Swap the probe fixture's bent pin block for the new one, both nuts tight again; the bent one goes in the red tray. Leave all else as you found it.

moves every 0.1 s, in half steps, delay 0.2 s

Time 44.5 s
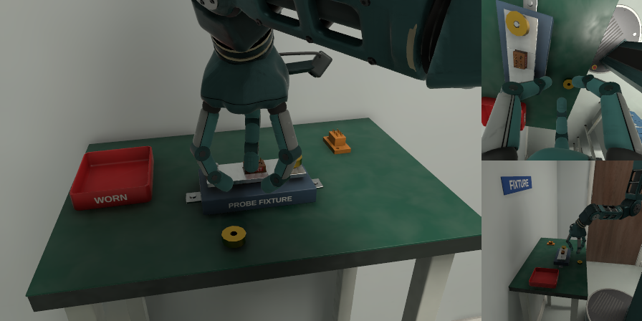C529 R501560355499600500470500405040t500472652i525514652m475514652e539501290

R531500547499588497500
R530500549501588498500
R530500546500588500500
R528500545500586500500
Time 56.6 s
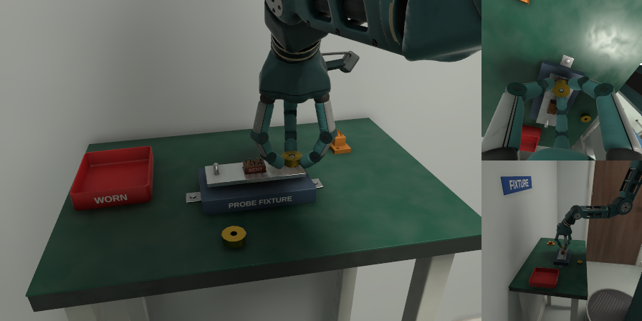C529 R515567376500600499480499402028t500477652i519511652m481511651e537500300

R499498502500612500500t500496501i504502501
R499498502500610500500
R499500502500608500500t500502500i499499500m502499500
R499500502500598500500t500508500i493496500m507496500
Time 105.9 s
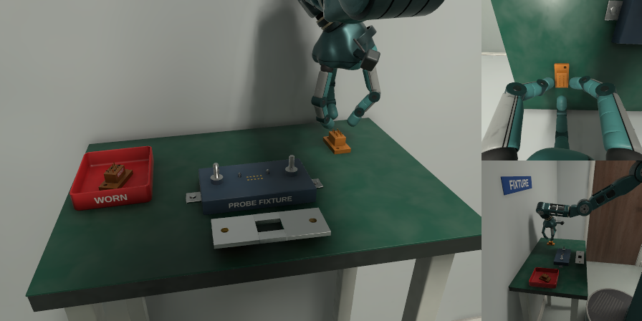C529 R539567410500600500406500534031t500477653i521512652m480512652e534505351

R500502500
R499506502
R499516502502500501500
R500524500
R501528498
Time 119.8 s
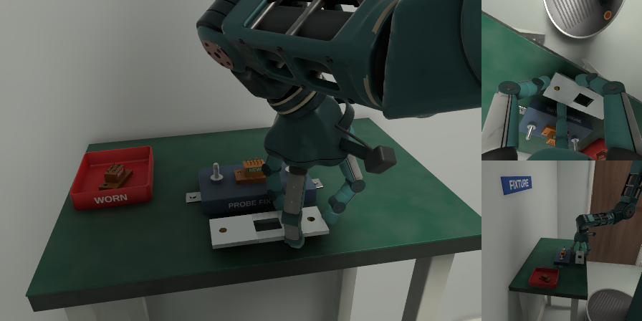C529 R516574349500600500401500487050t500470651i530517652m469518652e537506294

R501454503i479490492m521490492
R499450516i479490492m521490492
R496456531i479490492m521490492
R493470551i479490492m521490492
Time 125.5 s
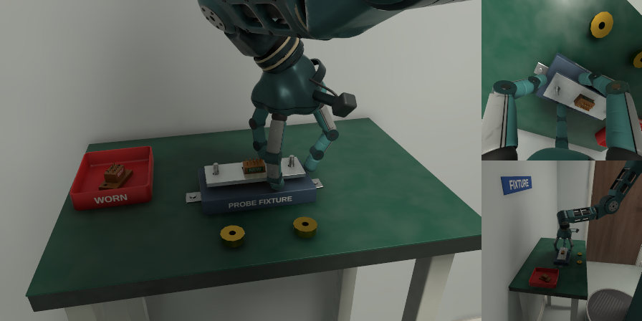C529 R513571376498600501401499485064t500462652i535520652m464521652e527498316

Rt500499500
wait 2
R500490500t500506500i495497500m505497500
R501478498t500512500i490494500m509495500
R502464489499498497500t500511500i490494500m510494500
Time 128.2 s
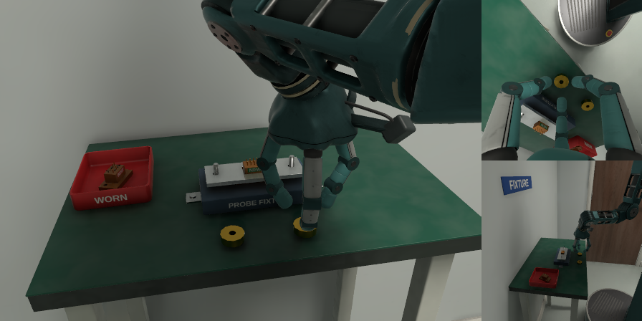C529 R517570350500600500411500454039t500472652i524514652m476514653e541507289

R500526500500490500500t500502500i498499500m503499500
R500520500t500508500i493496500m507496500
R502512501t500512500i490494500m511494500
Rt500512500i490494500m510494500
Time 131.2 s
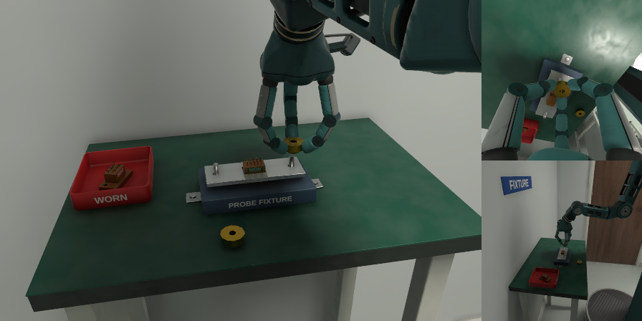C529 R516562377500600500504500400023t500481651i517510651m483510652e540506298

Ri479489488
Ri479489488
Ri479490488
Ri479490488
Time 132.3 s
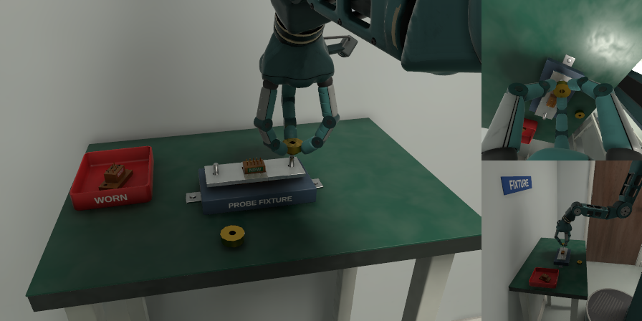C529 R516562377500600500505500400023t500481651i517510651m483510652e540506297

R500508500501498498500i477489486
R500508500i477489486
R500504500500500500500i477489486
Ri477489486
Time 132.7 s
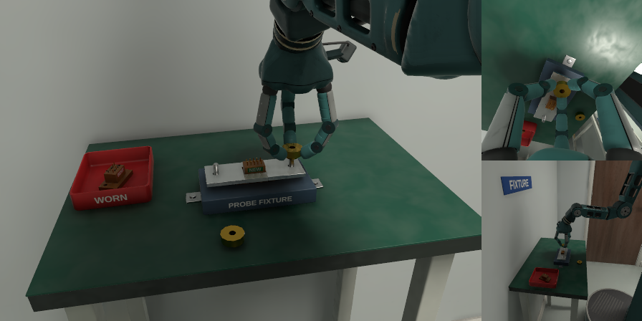C529 R516564377500600500506500400023t500481651i517510651m483510652e540506297

Ri477489486
R500500500i477489486
R500500500500502500500t500518490i474487483m527484481
R500504500500510500500t500520489i473486482m528483480
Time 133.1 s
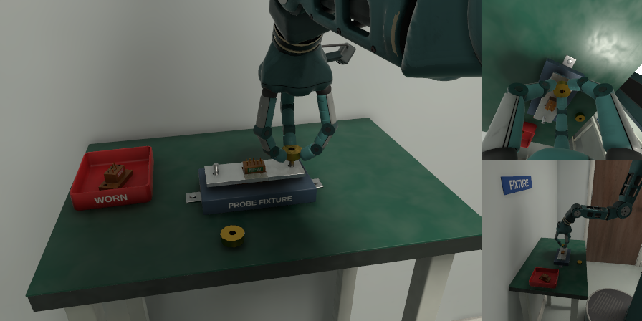C529 R516565377500600500505500400023t500481651i517510651m483510651e540506297

R500508500500518500500i472486481
R500508500500528500500i472486481m529483479
R500508500500540500500i472486481
R501506498500566500500i472486481
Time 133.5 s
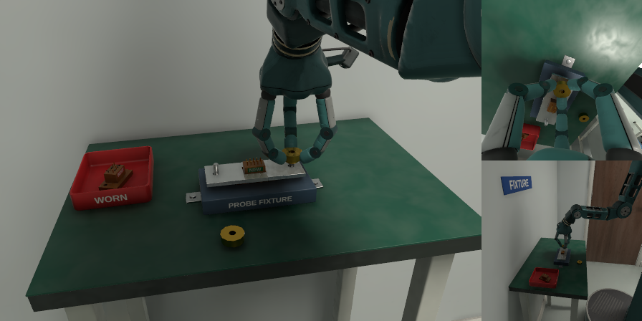C529 R516566377500600500495500400022t500481651i517510651m483510651e540505298

R501504498500592500500i472486481
R501504498498606499500i472487481
R501504498498610499500i472487481
R501504498498610499500i472487482
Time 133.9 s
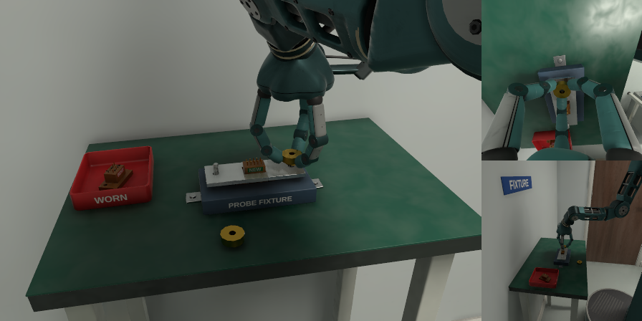C529 R516566377499600500435500424022t500481651i517510651m483510651e534503304

R499504497498608499500t500515493i478490488m523487486
R498504499498606499500t500505498i492496497m508495497
R500502500497592501500t500499500i501500500m499500500
R500502500497528501500t500499500
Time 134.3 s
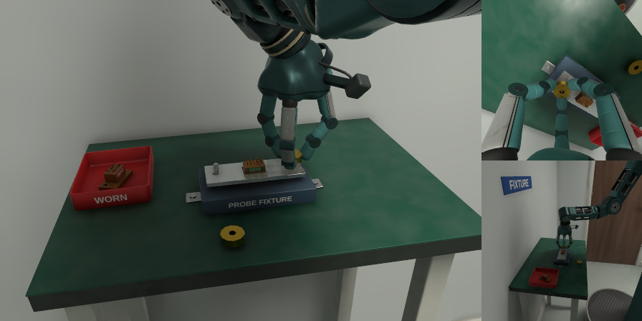C529 R516566376500600501400500494023t500481651i517510651m483510652e528497317

R500502500497458501500t500499500i501500500m499501500
R498502499499414502500t500498500i501500500m498501500
R499500497500396500500t500497500i503501500m497502500
R499498497501390498500t500497499i503502499
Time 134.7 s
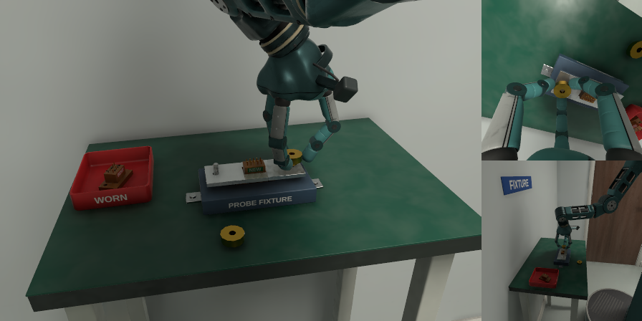C529 R515567377499600500402499479028t500478651i519511652m481511652e529498315

R500498500500390500500t500497500i503501500m497502500
R500498500500390500500t500497501i502501501
R500498500502392501500t500499502i500500502m501499501
R501498498502404501500t500506501i495497501m507496501
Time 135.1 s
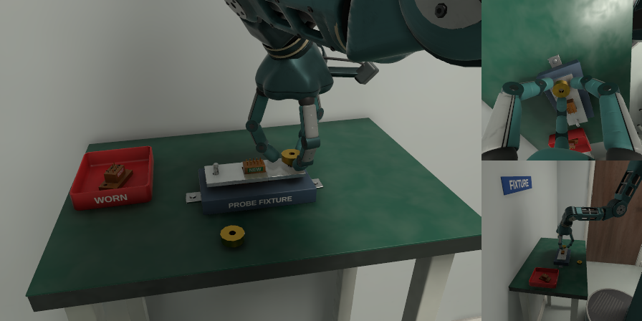C529 R515566376500600499450499414035t500474651i522513652m477513652e536504303

R503498499502426501500t500511500i490494500m510494500
R502500501500486500500t500507500i494497500m505497500
R500502500500548500500t500506496i492495495m508495495
R498502499500586500500t500515491i480489487m520488486
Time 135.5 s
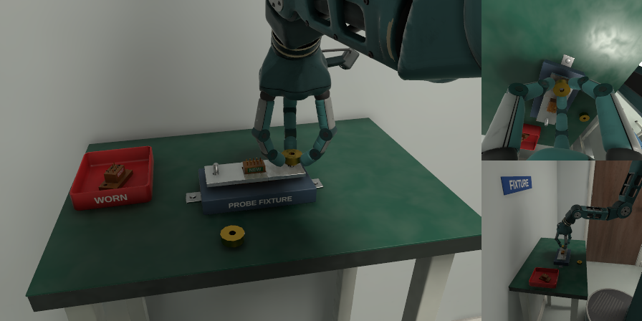C529 R516566376500600500494500400026t500479654i518510654m482510654e539505298

R498502499500604500500t500524485i471483478m530483477
R500500500500610500500t500523487i472484480m529483479
R499498502498612499500
R499498502498612499500
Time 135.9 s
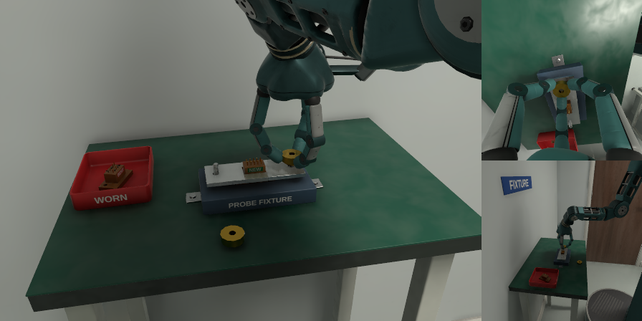C529 R516566376499600500430500429022t500480651i516509651m483510652e534503305

R499498502498610499500t500517492i479488487m522487486
R499498502498598499500t500506497i492496496m508495496
R499498502498574499500t500499500i501500500m499500500
R499498502498514499500t500499500
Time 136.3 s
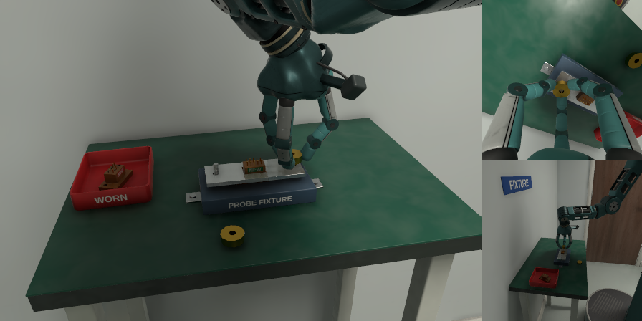C529 R516566376500600500400500500023t500480651i517510651m483510652e527497318

R500498500500454500500t500499500i501500500m499501500
R498498499500414500500t500498500i501501500m498501500
R499500497500396500500t500496500i504502500m495503500
R501500498500390500500t500494500i505503500m495503500
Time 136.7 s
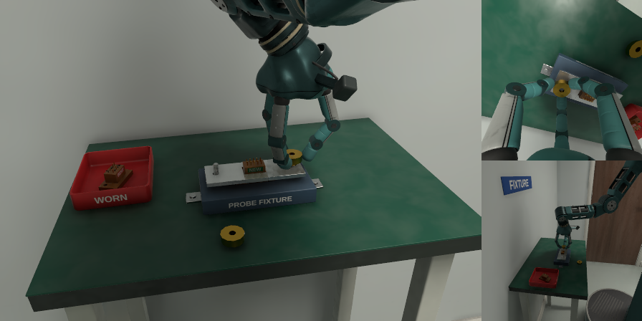C529 R515566377500600500402500479028t500477652i519511652m481511652e528498315

R501500498500390500500t500496500
R503500499500390500500
R502500501502392501500t500501501i498499501m502499501
R500500500502404501500t500507501i493496501m507496501
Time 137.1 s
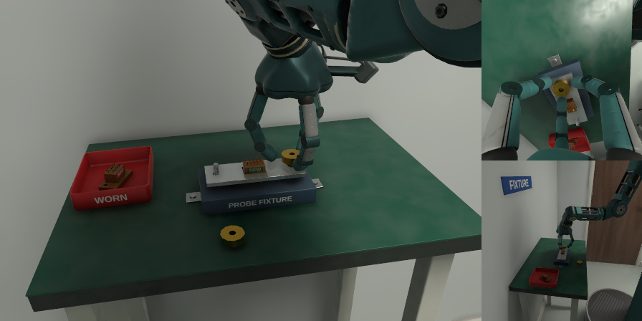C529 R515566376500600499450499413039t500472652i524514652m476514652e536504303

R502500501503426499500t500511500i490494500m510494500
R502500501500486500500t500512500i490494500m510494500
R500500500500548500500t500500499i499500499m503498499
R501502498500586500500t500509495i487492492m513492492
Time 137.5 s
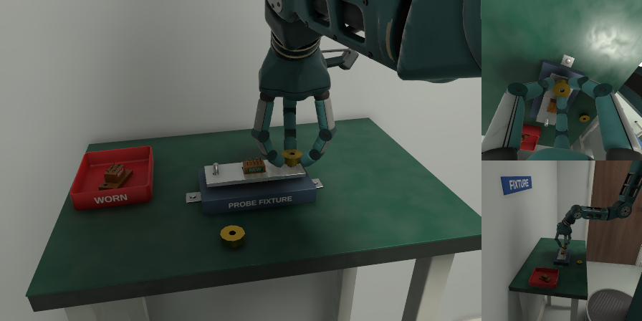C529 R515566376500600500498500400026t500479653i518511653m482510654e540505298

R501504498500604500500t500519489i475486483m525486483
R500500500500610500500t500527485i468482477m532482476
R500498500500612500500t500525486
R499498502500612500500i470483479
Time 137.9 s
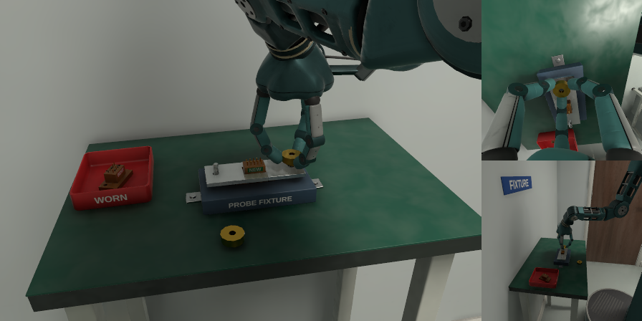C529 R516566376500600500437500422023t500480652i517510652m483510653e536504303

R499498502498608499500t500518491i477487485m525486484
R499498502498596499500t500506498i492495496m509495496
R499498502498574499500t500499500i501500500m499500500
R500498500500514500500t500499500
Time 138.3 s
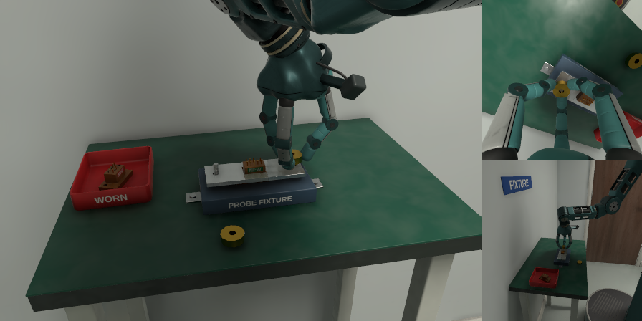C529 R515566376500600500400500500023t500480652i517510652m483510653e527496318

R500498500500452500500t500499500i501500500m499501500
R500500500500414500500t500498500i501500500m498501500
R500500500500396500500t500494499i505503499m494503499
R501500498500390500500t500494500i506504499m494503499
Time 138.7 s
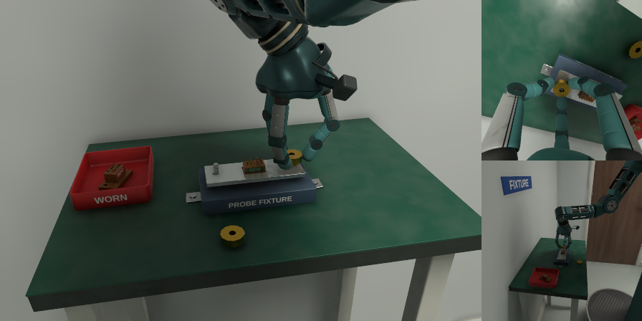C529 R515566377500600500402500479028t500477652i519511653m481511653e528498315

R501500498500390500500t500497501i506503500
R501500498500390500500i503502500m498501500
R501500498502392501500t500502500i498499500m502499500
R502500501502404501500t500507499i493496500m508496500
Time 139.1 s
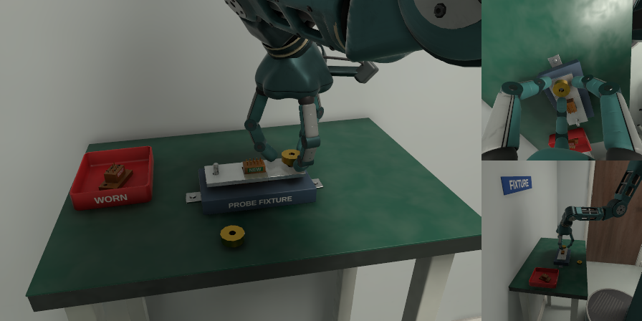C529 R515566376501600499450499414040t500472653i525514652m475514652e536504303

R502500501502426501500t500512499i491495500m510494500
R502500501500486500500t500512500i490494500m510494500
R500502500500548500500t500501499i498499499m502499499
R499502497500586500500t500509494i488493492m513492491
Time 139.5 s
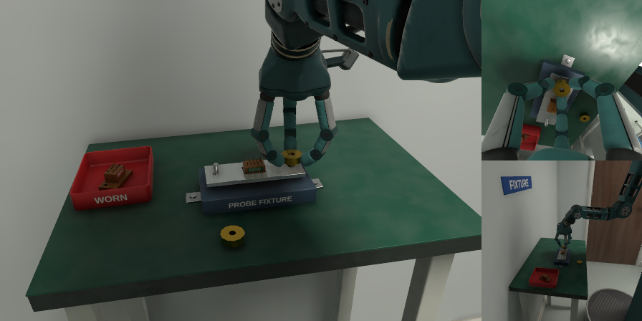C529 R515566377500600500498500400026t500479653i519511652m482510653e539505298

R499502497500604500500t500518488i476486483m524486482
R500500500498610499500t500524486i472484480m528484479
R501500498498612499500i473484481m527484481
R499498497500612500500t500522488
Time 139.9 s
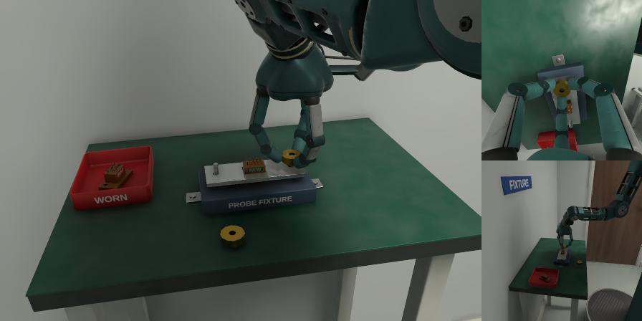C529 R515566377499600500430499429023t500480651i517510651m484509651e534503306

R499498497498610499500t500516492i479488487m521488487
R499498497498598499500t500506498i492496497m507496497
R498498499498580499500t500499500i501500500m499500500
R498498499498546499500t500499500
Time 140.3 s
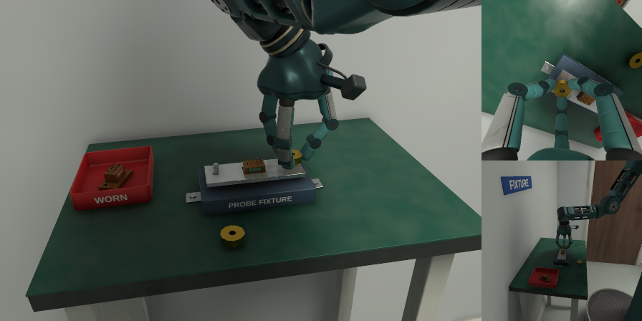C529 R516566377500600500400500500023t500480651i518510651m483510651e527497318

Rt500499500i501501500m499500500
R500498500500502500500t500499500i502501500m499501500
Rt500497499i503502500m498501499
Rt500497499m498501499
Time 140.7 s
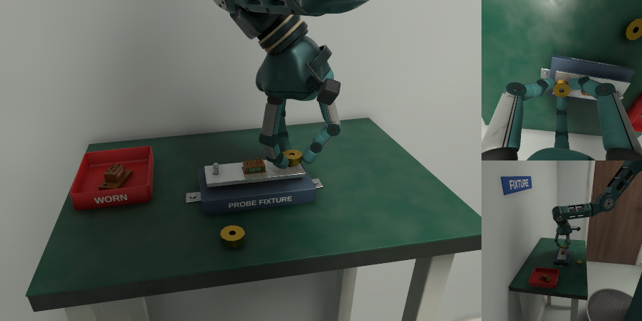C529 R515566376500600500402500521028t500477652i519511652m481511652e526494322

Rt500499500
R500500500500494500500t500498501i502501501m497502501
R500500500500468500500t500498501i502501501m497502501
R500500500500436500500t500498501m497502501
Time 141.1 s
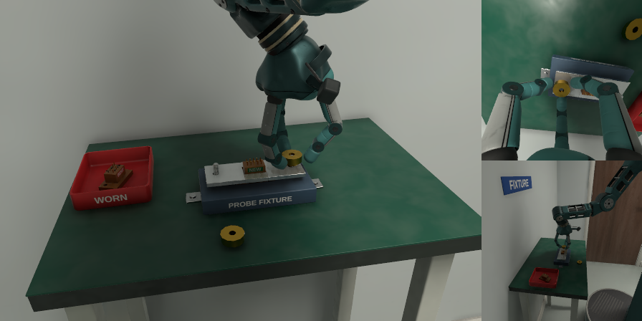C529 R515566376500600500402500519034t500475651i522513652m479512651e526494322

R501500498500410500500t500498501i502501500
R501500498500396500500
R501500498500392500500
R501500498500390500500
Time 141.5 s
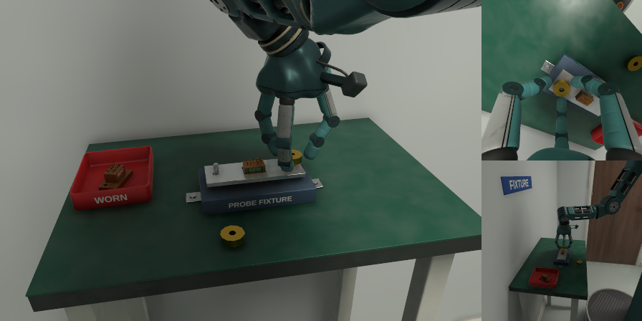C529 R515566377500600499409500459039t500472653i524514652m476514652e530500312

R501500498502390501500
R500500500502392501500t500503500i498499501m501499501
R500500500502404501500t500509500i493496501m506496501
R502500501502426501500t500513500i490494500m510494500
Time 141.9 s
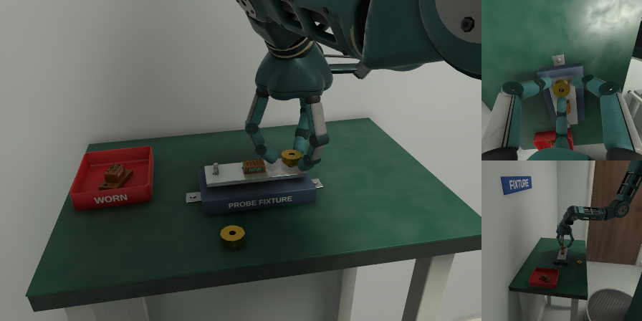C529 R515566376500600499468499405039t500473653i524514652m476514652e537505300

R502500501500486500500t500511500i489494500m511494500
R501502498500548500500t500505497i493496496m507496496
R501504498498586499500t500514491i482489488m518490488
R501504498498604499500t500523485i471484478m527484479
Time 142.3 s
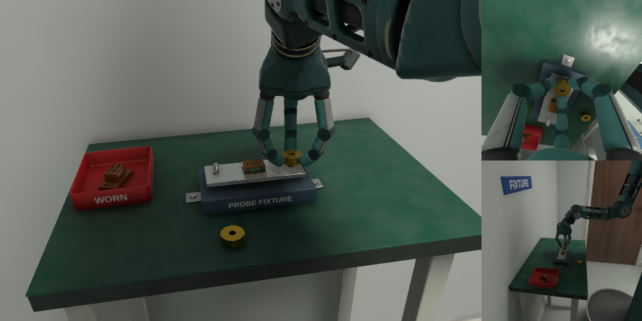C529 R515566377500600500481500402025t500480654i518510654m482510654e539505299

R501500498501612498500t500524486i471483479m528484480
R501498498501612498500
R499498497498610499500t500522487
R499498497498610499500t500517491i478487486m521488487
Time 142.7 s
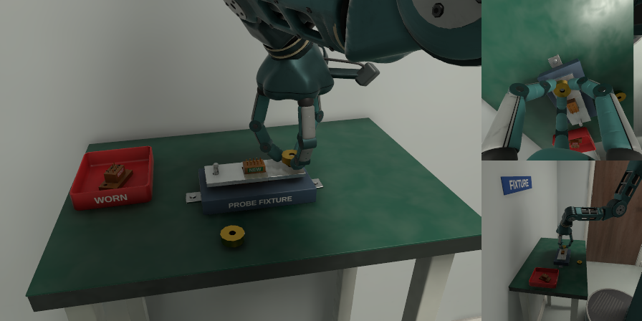C529 R516566377500600500416500445022t500481652i517510652m484509651e532502309

R499498497500598500500t500506497i492495496m508496496
R499498497500574500500t500499500i501500500m499500500
R498498499498514499500t500499500
R498498499497452501500t500499500i501501500m499501500
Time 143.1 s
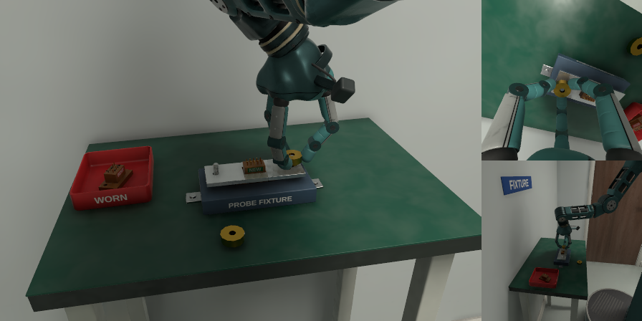C529 R516566377500600501400500507024t500480652i518510652m483510652e527497318

R498500499499412502500t500499500i501501500m499501500
R501500498502394501500t500495500i505503500m496502500
R501498498502390501500t500493500m495503500
R500498500500390500500
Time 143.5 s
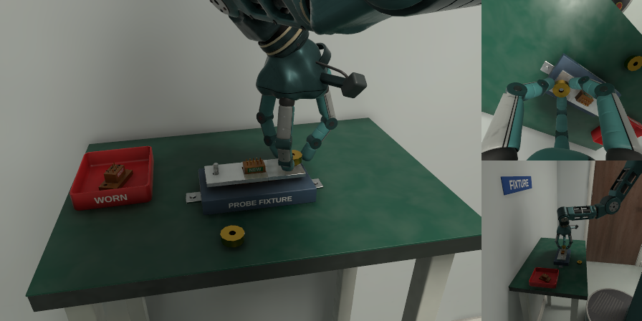C529 R515566376500600499409499459030t500476652i521512652m480511652e530500312

R502500501501390498500t500498500i502501500
R502502501502392501500t500503500i497499500m502499500
R501500498502404501500t500509500i492495500m508496500
R502498501503426499500t500511500i490494500m510494500
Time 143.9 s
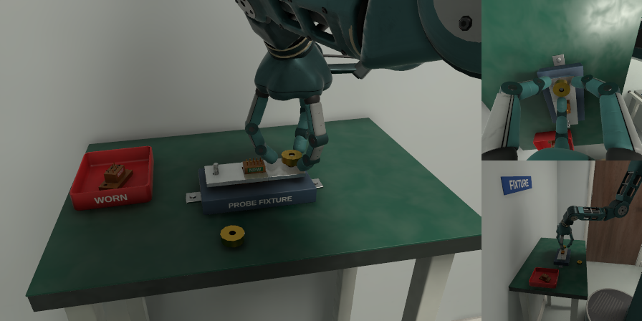C529 R515566376500600499468499405038t500472652i524514652m477513652e537505300

R502500501500486500500t500512500i490494500m510494500
R500502500500548500500t500505497i492495495m507496496
R501504498500586500500t500513492i480489487m519489487
R501504498500604500500t500522486i470483477m529484478
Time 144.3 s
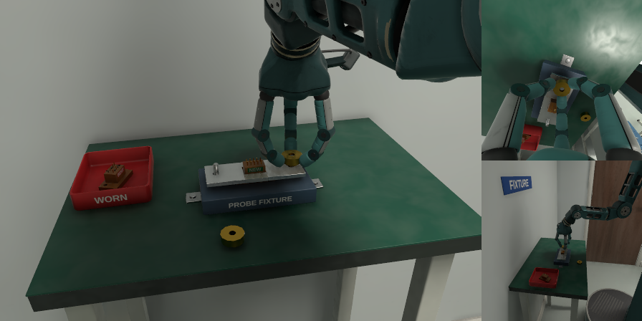C529 R515566376500600500482500402025t500480654i518510654m482510654e538505299

R500500500500612500500t500521488i474485482m526485482
R500498500498612499500t500522487i472484479m528484480
R500498500498610499500
R501498498500608500500t500517492i478487486m522488487
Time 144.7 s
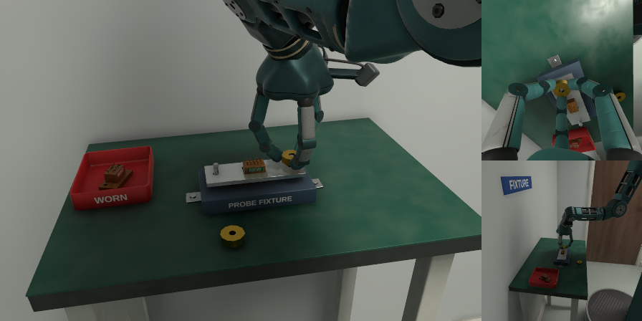C529 R515566377500600500416500445022t500480651i517510652m484510651e532501309

R501498498500598500500t500506498i492495497m508496497
R501498498498574499500t500499500i500500501m499500500
R501498498498514499500t500499500i501500500
R498500499500452500500t500498499i501501499m499501499
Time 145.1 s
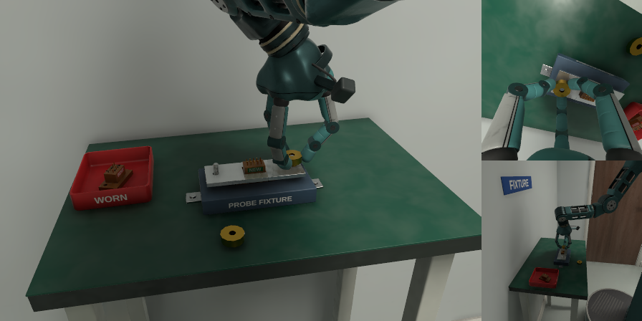C529 R515566377500600500400500507024t500480652i518510652m483510652e527497318

R498500499500414500500t500498499i501501499m499501499
R501498498500396500500t500495500i505503500m495503500
R503498499502390501500t500494501i506503500
R500500500502388501500i504502500
